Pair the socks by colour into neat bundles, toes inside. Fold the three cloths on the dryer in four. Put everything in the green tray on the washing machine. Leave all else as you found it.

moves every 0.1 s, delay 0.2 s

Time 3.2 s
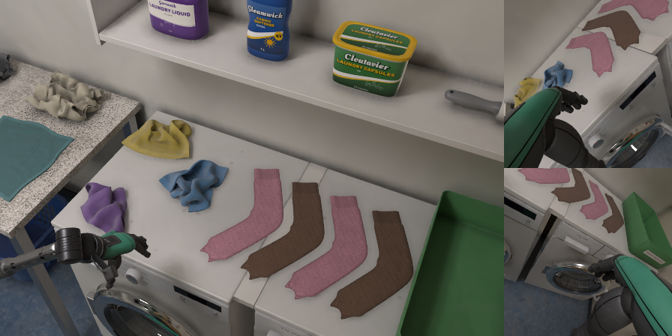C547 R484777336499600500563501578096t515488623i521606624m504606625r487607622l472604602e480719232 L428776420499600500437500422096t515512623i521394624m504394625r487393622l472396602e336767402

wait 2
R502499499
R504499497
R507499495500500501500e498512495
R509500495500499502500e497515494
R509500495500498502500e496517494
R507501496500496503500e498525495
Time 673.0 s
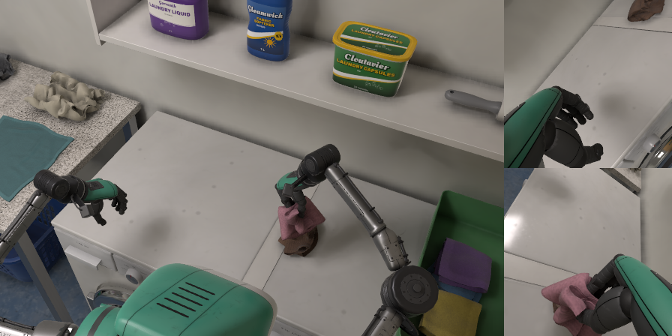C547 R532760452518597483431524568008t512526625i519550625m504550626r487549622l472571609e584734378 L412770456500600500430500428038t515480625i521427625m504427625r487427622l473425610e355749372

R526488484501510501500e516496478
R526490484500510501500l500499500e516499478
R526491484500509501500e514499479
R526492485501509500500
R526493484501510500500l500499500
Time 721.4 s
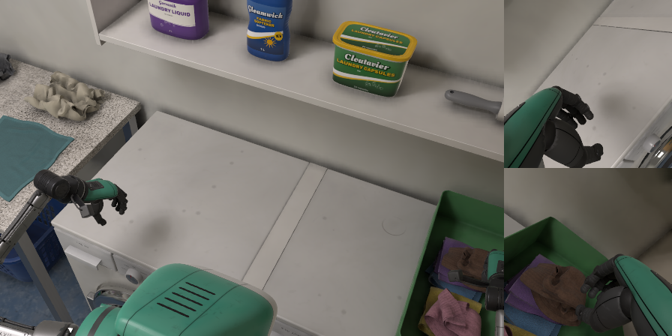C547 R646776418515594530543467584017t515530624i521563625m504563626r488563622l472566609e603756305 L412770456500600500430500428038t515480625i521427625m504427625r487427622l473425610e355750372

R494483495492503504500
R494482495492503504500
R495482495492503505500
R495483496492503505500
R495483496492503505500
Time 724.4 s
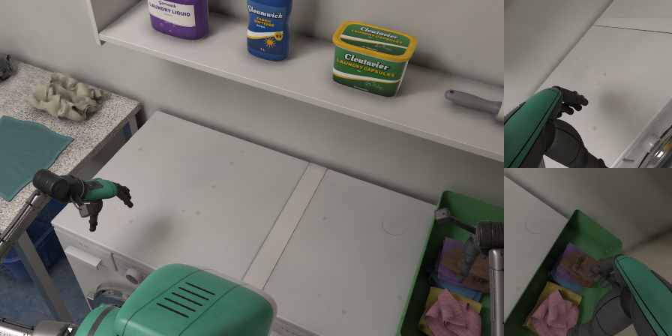C547 R620747405494599489551512585086t515496625i521597626m504597626r487595622l473595607e606745322 L412769456500600500430500428096t515510624i521395624m504395626r487396622l472398604e355749372

R469500497502493499500r500504500 L500497499
R469500498502493500500t500499500i500503499m500501500 L499497498
R469500498502492500500 L499497498
R469500498502493500500 L499498498
R469501498502493499500 L499498499
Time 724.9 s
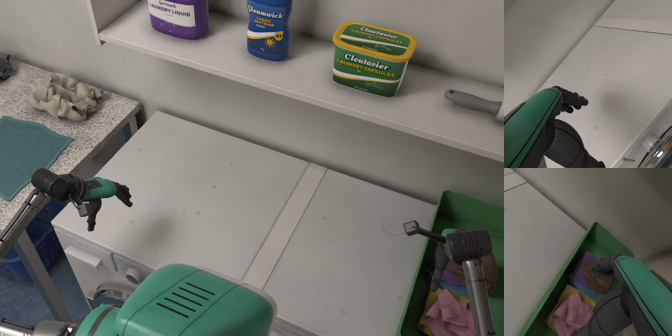C547 R605747404497600492540508591096t515488623i521606624m504606625r487607622l472604602e606747318 L412767455500600500430500428096t515512623i521396625m504394626r487393622l471395602e355749372

R469501499502493499500 L499497499
R469502500502493500500 L499496498
R469502500502493500500 L499496498
R469503500502493500500 L499497498
R469503500502493500500 L499496498
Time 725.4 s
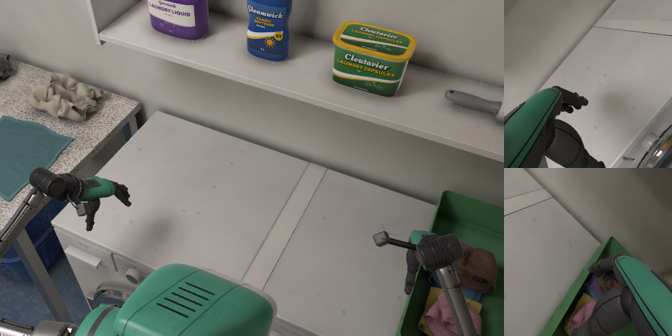C547 R589748403499600496529504596096t515488623i521606624m504606625r487607622l472604602e606747316 L411766455500600500430500428096t515512623i521396625m504394626r487393622l471395602e355749371

R469504501502493500500 L499496497
R470504502502493500500 L499496497
R472504502501493500500 L499496497
R475503502501494500500 L499497498
R481502501501496500500 L499498499
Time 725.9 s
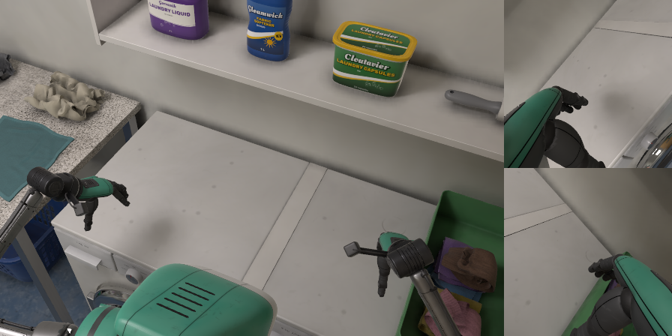C547 R574750404500600499517501599096t515488623i521606624m504606625r487607622l472604602e606747317 L411764454500600500430500428096t515512623i521396625m504394626r487393622l471395602e355749371

R487502501501497500500 L499498499
hold
R498500500
hold
hold
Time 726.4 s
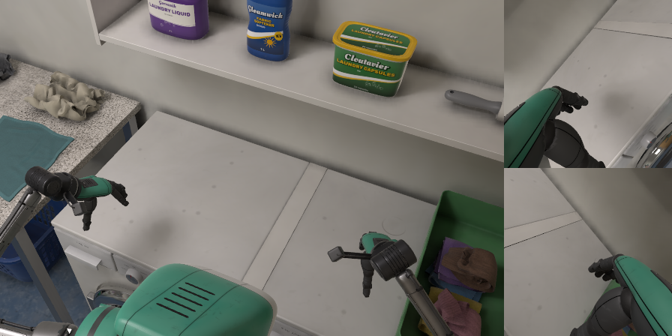C547 R566751404500600500511500599096t515488623i521606624m504606625r487607622l472604602e606746320 L410763453500600500430500428096t515512623i521396625m504394626r487393622l471395602e354749370

hold
hold
hold
hold
hold
